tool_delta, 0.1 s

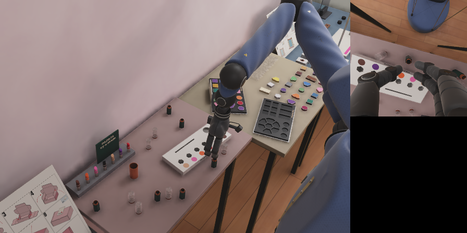R 207 1114 1066, -4 100 -2, -43 -4 -90, 28, tips 0 -27 176, 15 24 178, -15 24 178. Camera 1211, 3 66 75, 100 -4 0

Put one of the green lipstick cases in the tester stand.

R505498509500500500502t500500500i500501500m500501500
